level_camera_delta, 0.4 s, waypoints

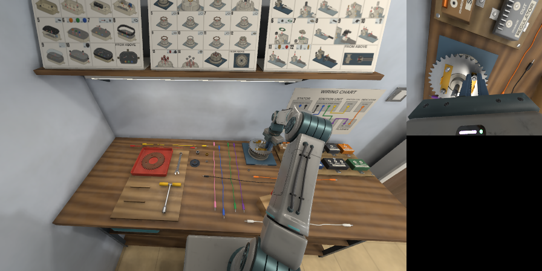R 406 659 636, 0 100 -1, 35 -1 -93, 12. Base. Head 2 41. Camera 760, 0 66 75, 100 0 0

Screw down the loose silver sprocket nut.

R500500500500587500488 B500500500
